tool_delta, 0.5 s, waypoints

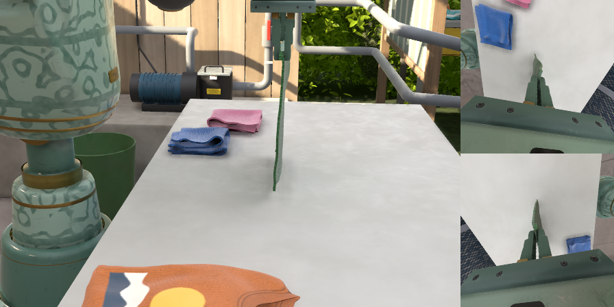R 93 193 1098, 1 100 0, -99 1 11, 7. L 119 193 1316, -1 100 0, 99 0 -12, 3. Base. Camera 1269, 0 33 94, 100 0 0

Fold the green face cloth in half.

R500500500500500500501 L500500500500500500497 B499405500
